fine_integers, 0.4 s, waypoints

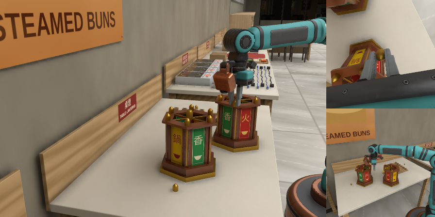R 548 431 250, 0 1 -100, -93 37 1, 18. Camera 417 1602 580, 32 -90 -29, -94 -33 0
54833,43079,25000,-17576,26038,107,1783

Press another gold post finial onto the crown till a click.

59125,27728,27743,-17590,26059,4,42
